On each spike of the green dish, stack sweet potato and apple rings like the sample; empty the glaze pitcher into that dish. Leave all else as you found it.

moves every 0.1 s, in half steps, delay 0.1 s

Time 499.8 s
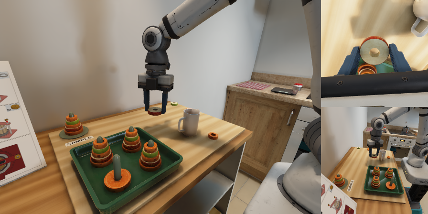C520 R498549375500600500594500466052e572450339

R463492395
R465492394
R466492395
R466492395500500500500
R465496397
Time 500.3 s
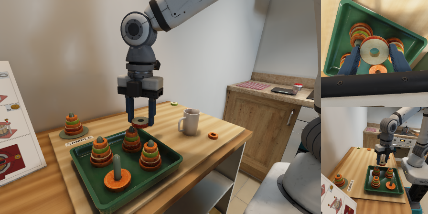C520 R488546347500600500594500466052e570449330

R463500398
R468502402
R473504418
R479506440
R489504468
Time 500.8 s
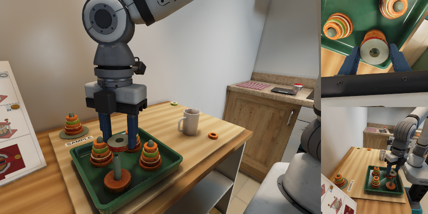C520 R480547323500600501594500466052e564451323

hold
hold
hold
R501510501
R501522501
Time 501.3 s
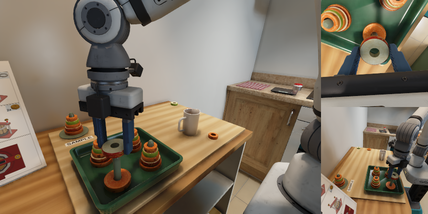C520 R479547320500600500594500466052e563452322

R501542501
R499560501
R500568500
R500564500
R500544500
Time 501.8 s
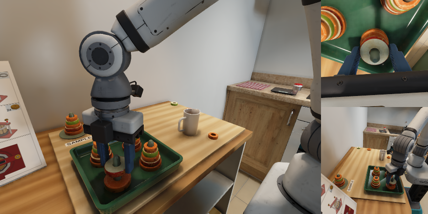C520 R479561321500600500594500466052e558454322

R500522500500500500509
R500506500
hold
R500500500
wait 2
R503478503500500500496
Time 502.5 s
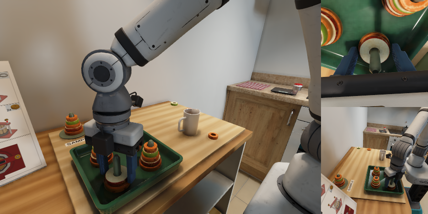C520 R479566321500600500594500466061e555456322

R506454508
R515432528
R525426550
R535430568
R541442579
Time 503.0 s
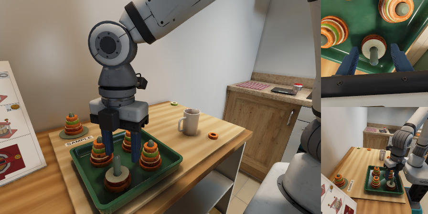C520 R482553326500600500594500466057e563452324

R546458586500500500500
R549472591
R552484594
R551492596
R551498596
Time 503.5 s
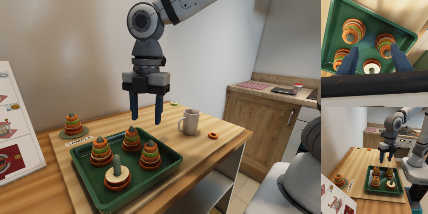C520 R494543349500600500594500466057e576447329

R551500596
R552502594
R551502596
R551506596
R551508596
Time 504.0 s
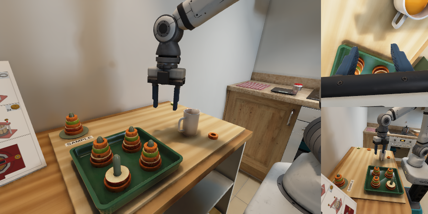C520 R508543374500600500594500466057e582446334

R551510596
R551514596
R550518593
R550520593
R549524591
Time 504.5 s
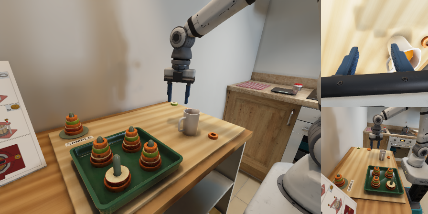C520 R522546399500600500594500466057e582448342

R549528591
R548534590
R549538589
R546542586501500501500
R543544580
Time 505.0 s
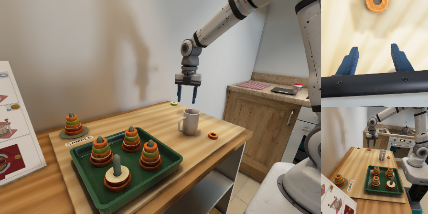C520 R535554423500600500594500466057e581452356

R537538564
R526530546
R514516524
hold
hold
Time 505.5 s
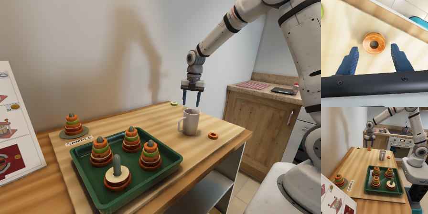C520 R544563438500600500594500466057e580457368

hold
hold
hold
R499514499
R499528499
R499534499
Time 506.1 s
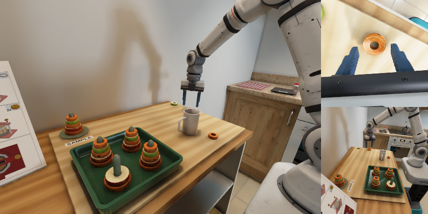C520 R543564437500600500594500466057e580457368

R501532499
R501520499
hold
hold
R500498500500500500487
hold
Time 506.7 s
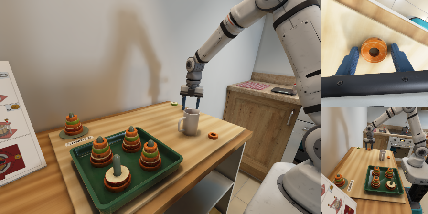C520 R543570437500600500594500466057e578459370

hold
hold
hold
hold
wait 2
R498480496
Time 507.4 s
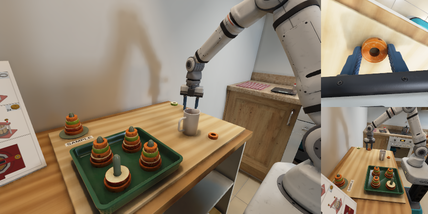C520 R543570437500600500594500466045e578459370

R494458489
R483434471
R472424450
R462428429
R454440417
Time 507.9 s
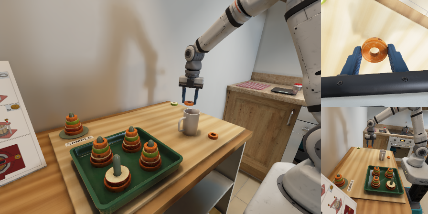C520 R539556430500600501594500466045e580454362

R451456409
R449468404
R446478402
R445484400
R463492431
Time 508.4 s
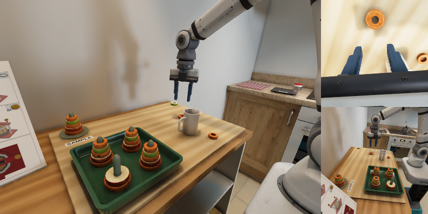C520 R525547405500600501594500466044e582448346

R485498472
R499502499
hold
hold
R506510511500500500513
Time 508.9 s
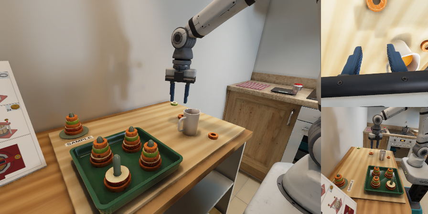C520 R522546399500600500594500466044e583447342

R514524524
R521538539
R526548548
R528554555
R526552554
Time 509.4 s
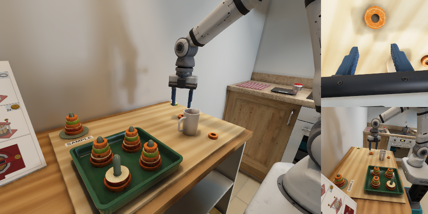C520 R527555408500600500594500466057e580449348

R523542543
R517530529
R508514515
R503504506
hold
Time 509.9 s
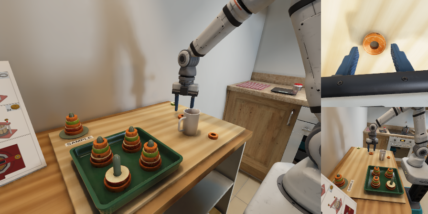C520 R531563416500600500594500466057e578453356

hold
R500514497
R500528497
R499534499
R500532500
R501520499
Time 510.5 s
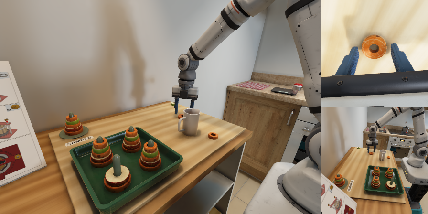C520 R531568416500600500594500466057e576454358

hold
hold
R500498500500500500487
hold
hold
